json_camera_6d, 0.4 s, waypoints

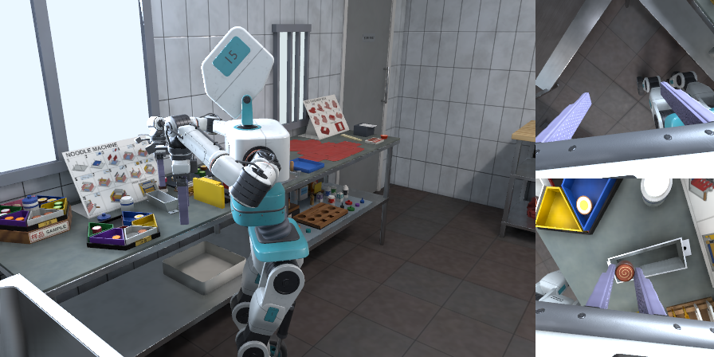R -461 20 1940, 6 99 15, -28 -12 95, 35. L -249 97 1330, 0 95 32, -16 -32 93, 128. Base. Camera 1626, 0 -95 -32
{"right": {"position": [-0.461, 0.020, 1.940], "rotation": [-0.958, 0.101, -0.269, -0.281, -0.122, 0.952], "gripper": 0.035}, "left": {"position": [-0.249, 0.097, 1.330], "rotation": [-0.987, 0.055, -0.151, -0.161, -0.317, 0.935], "gripper": 0.128}, "base": [0.000, 0.000, 0.000]}

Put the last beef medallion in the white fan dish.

{"right": {"position": [-0.485, 0.068, 1.800], "rotation": [-0.915, 0.135, -0.380, -0.387, -0.036, 0.921], "gripper": 0.034}, "left": {"position": [-0.249, 0.097, 1.330], "rotation": [-0.987, 0.055, -0.151, -0.161, -0.317, 0.935], "gripper": 0.128}, "base": [0.000, 0.000, 0.000]}
